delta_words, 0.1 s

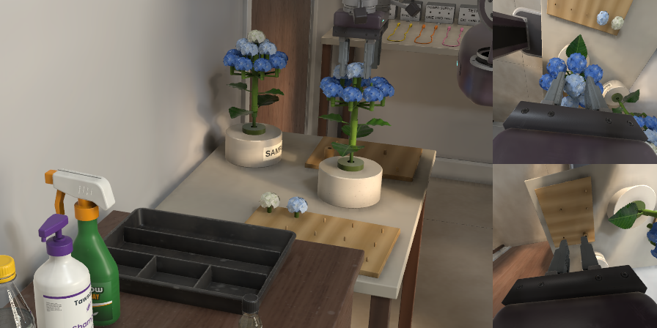R 307 467 1845, 1 100 0, -30 0 -95, 25. L 234 427 1610, 1 100 0, -95 0 30, 39. Base. Camera 1446, 1 37 93, 100 -2 0

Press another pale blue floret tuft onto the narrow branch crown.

R right 0 L down 9 tipaway 0 close 39 B500500500
